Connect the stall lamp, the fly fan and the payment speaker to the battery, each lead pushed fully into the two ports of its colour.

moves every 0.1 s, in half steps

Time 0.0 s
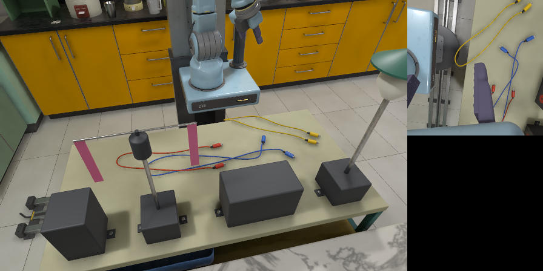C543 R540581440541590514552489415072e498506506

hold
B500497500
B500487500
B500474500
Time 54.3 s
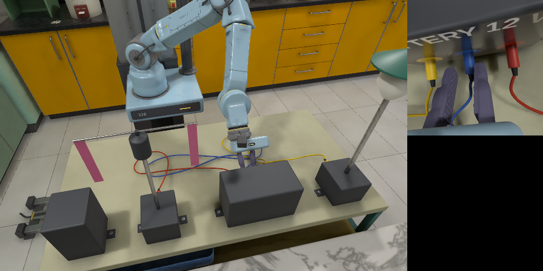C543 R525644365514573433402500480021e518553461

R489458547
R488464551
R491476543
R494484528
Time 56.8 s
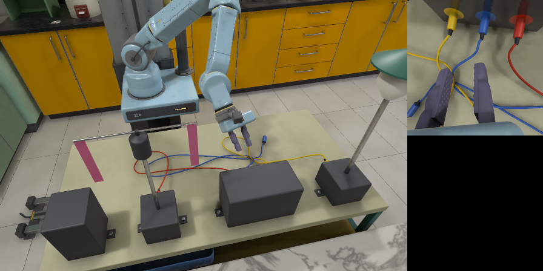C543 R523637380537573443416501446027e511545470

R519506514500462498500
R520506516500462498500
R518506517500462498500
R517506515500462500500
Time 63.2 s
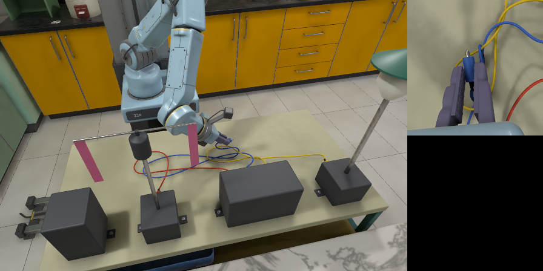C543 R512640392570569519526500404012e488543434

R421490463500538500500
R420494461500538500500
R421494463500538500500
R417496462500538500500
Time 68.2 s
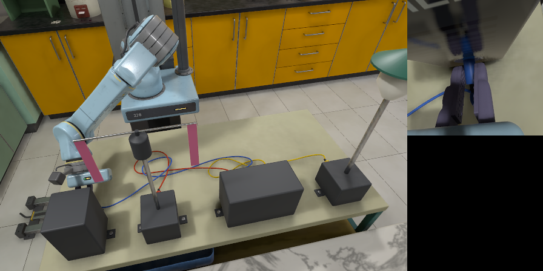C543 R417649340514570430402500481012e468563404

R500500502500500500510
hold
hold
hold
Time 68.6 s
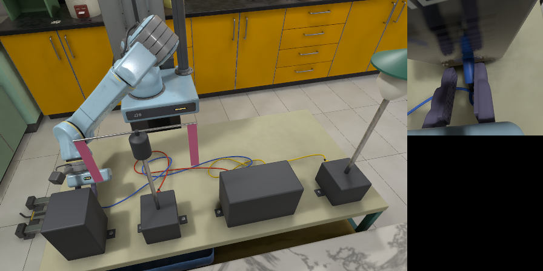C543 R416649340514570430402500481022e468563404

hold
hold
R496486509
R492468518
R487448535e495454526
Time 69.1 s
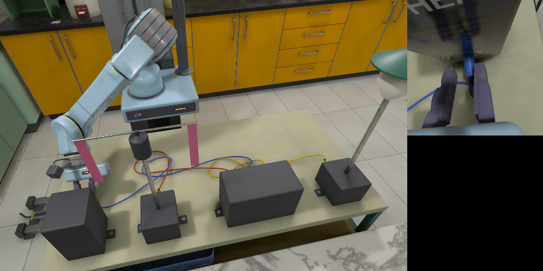C543 R415645343514570430402500480022e467560406

R486438550
R486434558
R485436556
R489450545
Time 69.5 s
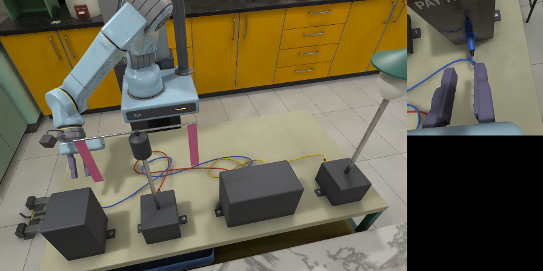C543 R413631354514570430402500480022e465546415

R494466530
R497486513
hold
hold
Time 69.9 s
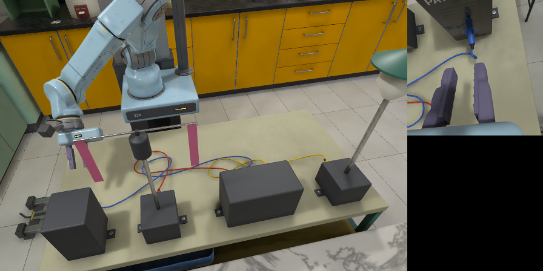C543 R412628357514570430402500480022e464541419

R500500500
hold
hold
hold
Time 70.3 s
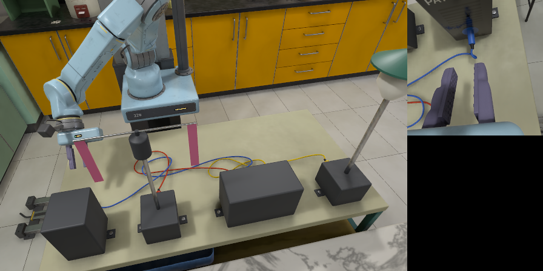C543 R412628357514570430402500480022e464541419

hold
hold
hold
hold
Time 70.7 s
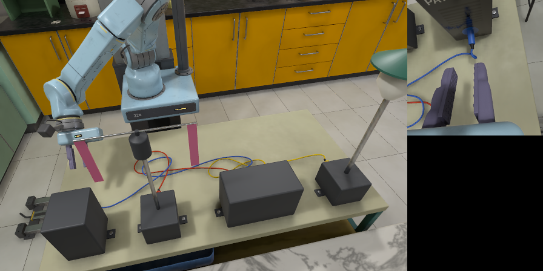C543 R412628357514570430402500480022e464541419

done
